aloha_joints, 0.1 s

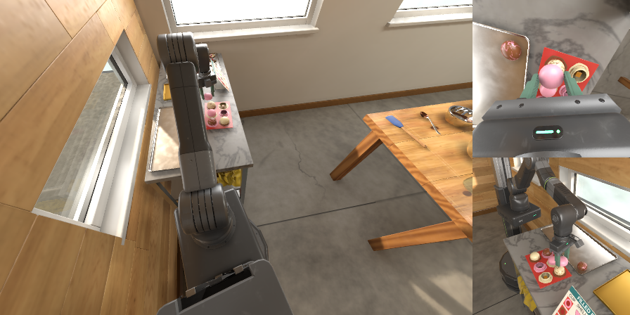R joints 10 65 41 0 74 -17, 742 -184 101, 0 1 -100, 11 -99 -1, 50. Torso joints 462. Base. Camera -100 -27 692, 52 -21 -83, -37 -93 0
[0.173, 1.133, 0.708, 0.008, 1.300, -0.289, 0.45, 0.462, 0.000, 0.000, 0.000]

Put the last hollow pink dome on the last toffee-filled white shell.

[0.239, 1.133, 0.711, 0.004, 1.297, -0.354, 0.43, 0.462, 0.000, 0.000, 0.000]
